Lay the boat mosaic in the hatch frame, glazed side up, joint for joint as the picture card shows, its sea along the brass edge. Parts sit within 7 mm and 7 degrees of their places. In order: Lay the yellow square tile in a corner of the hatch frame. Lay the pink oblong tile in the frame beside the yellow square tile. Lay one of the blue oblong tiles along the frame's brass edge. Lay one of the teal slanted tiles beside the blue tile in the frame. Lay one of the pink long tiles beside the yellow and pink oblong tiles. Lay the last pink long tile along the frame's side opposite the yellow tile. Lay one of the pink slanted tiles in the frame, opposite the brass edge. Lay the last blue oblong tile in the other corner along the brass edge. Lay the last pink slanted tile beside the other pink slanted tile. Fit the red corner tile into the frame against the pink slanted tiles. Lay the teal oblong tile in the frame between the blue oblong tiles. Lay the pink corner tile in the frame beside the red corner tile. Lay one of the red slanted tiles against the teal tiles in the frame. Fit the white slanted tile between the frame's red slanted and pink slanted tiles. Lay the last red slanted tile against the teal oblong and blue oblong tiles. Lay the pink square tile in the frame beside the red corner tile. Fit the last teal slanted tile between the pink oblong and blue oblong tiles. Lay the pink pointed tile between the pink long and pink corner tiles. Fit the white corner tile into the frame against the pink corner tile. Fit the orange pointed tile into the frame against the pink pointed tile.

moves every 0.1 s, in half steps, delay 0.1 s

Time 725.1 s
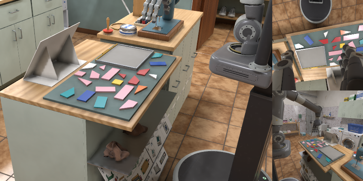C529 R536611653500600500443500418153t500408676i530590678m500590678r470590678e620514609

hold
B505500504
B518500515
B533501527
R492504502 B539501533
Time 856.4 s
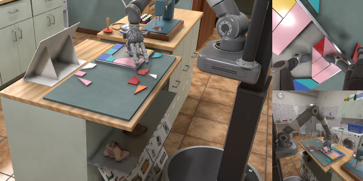C529 R508684681502600494539494408043t500466658i530623658m500532660r470623658e569543660

R500498500
R500494500
R501486493500498500500
R500476478500492500500
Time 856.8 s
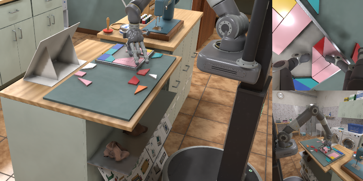C529 R508683681502600494539494408044t500465658i530624657m500532660r470624657e569543660

R501470460500486500500
R503472441502480499500
R504478425502474499500
R501486411500470500500
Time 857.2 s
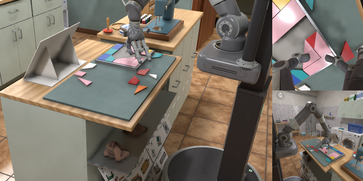C529 R508677671503600495551494414044t500465658i530624657m500532660r470624657e571538655

R501494406500468500500
R502498403500468500500
R505498404500468500500
R505500404500468500500
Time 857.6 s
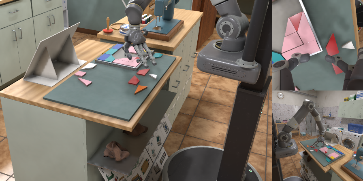C529 R509676650503600497570495429044t500465658i530624657m500532660r470624657e572533647

R503502405500468500500
R503506405500466500500
R503512410498468501500
R504520420498474501500
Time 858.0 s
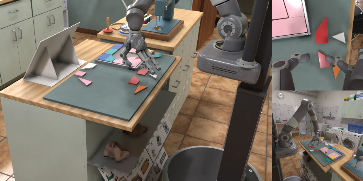C529 R509677628504600498586496449044t500465658i530624657m500532660r470624657e570531639

R502524435500478500500
R502526453500484500500
R502520472498490501500
R502510490
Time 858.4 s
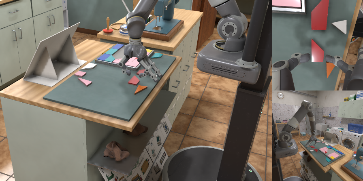C529 R510682615504600499593496463044t500465658i530624657m500532660r470624657e564534634

hold
R498498501500500500500
R500498500
hold
R500508500
